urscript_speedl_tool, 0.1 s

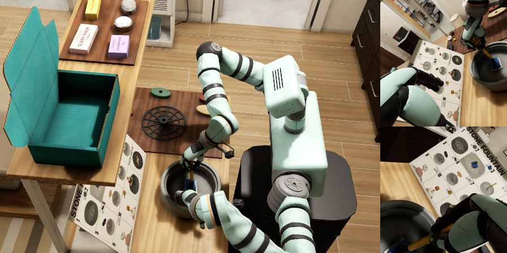R 57 1175 779, 0 100 0, -96 0 -27, 2, tips 13 31 104, 20 42 105, 5 49 105. L 48 1033 540, 0 100 0, 59 0 -81, 81, tips 13 10 103, 18 -89 104, 3 -90 105. Base. Camera 1345, 3 78 63, 100 -4 0

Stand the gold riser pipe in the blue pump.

speedl(in_tool([0.003, -0.002, 0.014, -0.15, -0.02, 0.00]), a=5) # right
rq_move(255) # right
set_thumb([0.000, 0.000, 0.000]) # right
set_index([0.000, 0.000, 0.000]) # right
set_middle([0.000, 0.000, 0.000]) # right
speedl(in_tool([0.000, 0.000, 0.000, 0.00, 0.00, 0.00]), a=5) # left
rq_move(0) # left
set_thumb([0.000, 0.000, 0.000]) # left
set_index([0.000, 0.000, 0.000]) # left
set_middle([0.000, 0.000, 0.000]) # left
set_base([0.000, 0.000, 0.00])
